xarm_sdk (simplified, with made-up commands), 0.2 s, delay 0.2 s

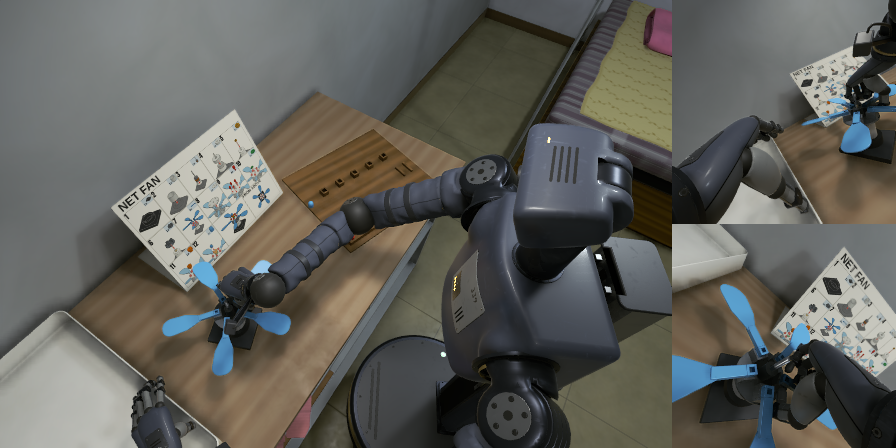R 605 -51 102, 2 -6 -100, 88 -47 4, 14, tips 17 27 107, 17 68 108, 6 43 70, -10 41 60, -22 40 55. L 668 213 151, 16 -54 -82, -67 55 -50, 96, tips 15 12 123, 21 -106 124, 4 -106 125, -13 -107 122, -28 -104 102. Base. Camera 358 361 1088, 2 -57 -82, -99 -11 5
right.set_servo_cartesian([604.9, -50.6, 102.4, 177.6, 2.7, 61.7])
right.set_gripper_position(123)
right.move_thumb(17.3, 27.0, 106.5)
right.move_index(17.2, 68.5, 107.9)
right.move_middle(6.5, 43.2, 69.8)
right.move_ring(-9.8, 40.8, 59.8)
right.move_little(-22.0, 39.9, 54.6)
left.set_servo_cartesian([668.5, 212.8, 150.9, -148.8, -15.7, -139.1])
left.set_gripper_position(850)
left.move_thumb(15.1, 12.0, 123.1)
left.move_index(21.1, -105.7, 124.2)
left.move_middle(4.0, -106.2, 125.3)
left.move_ring(-12.5, -106.9, 121.5)
left.move_little(-28.1, -104.4, 102.2)
base.move(0.0, 0.0, 0.0)

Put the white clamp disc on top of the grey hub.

right.set_servo_cartesian([605.0, -50.5, 106.4, 177.6, 2.6, 61.7])
right.set_gripper_position(110)
right.move_thumb(17.3, 27.7, 106.2)
right.move_index(17.1, 65.8, 107.7)
right.move_middle(6.5, 43.6, 74.0)
right.move_ring(-9.8, 40.8, 65.1)
right.move_little(-20.8, 39.1, 58.7)
left.set_servo_cartesian([668.3, 212.6, 151.1, -148.8, -15.7, -139.1])
